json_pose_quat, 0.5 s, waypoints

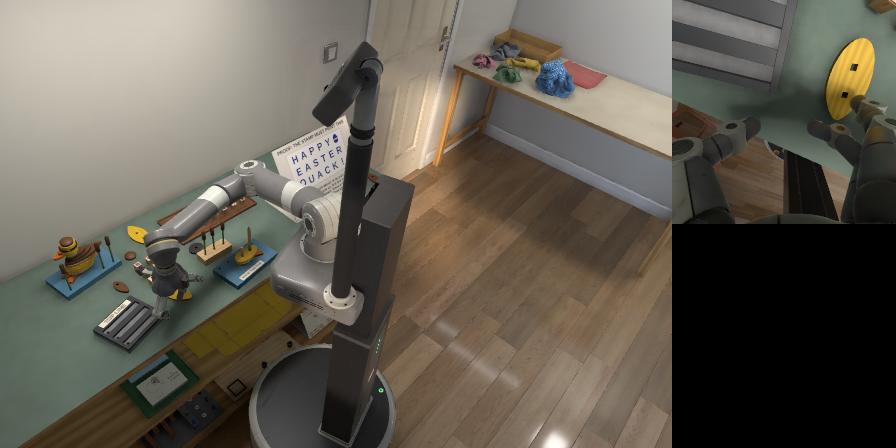R 458 240 873, 0 0 -100, 16 -99 0, 55, tips 0 -40 164, 30 89 178, 0 38 165, -30 124 157. Base. Camera -349 1008 2202, 26 -70 -67, -90 -42 8
{"arm": {"position": [0.458, 0.240, 0.873], "rotation": [0.002, -0.997, -0.081, -0.001], "gripper": 0.055, "thumb": [0.000, -0.040, 0.164], "index": [0.030, 0.089, 0.178], "middle": [0.000, 0.038, 0.165], "ring": [-0.030, 0.124, 0.157]}, "base": [0.000, 0.000, 0.000]}

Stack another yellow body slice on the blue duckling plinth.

{"arm": {"position": [0.533, 0.164, 0.880], "rotation": [-0.016, -0.996, -0.082, -0.003], "gripper": 0.053, "thumb": [0.000, -0.040, 0.163], "index": [0.030, 0.125, 0.156], "ring": [-0.030, 0.126, 0.156]}}
